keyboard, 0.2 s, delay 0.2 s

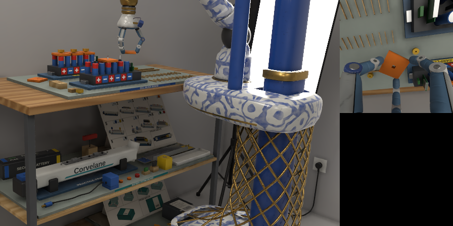R -170 200 1863, 0 100 1, -99 0 -16, 64, tips 0 -40 146, 36 20 146, -35 20 146. Base. Camera 1186, 1 24 97, 100 -5 0

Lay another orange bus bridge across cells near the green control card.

> a5 r10 s50 q11 x15
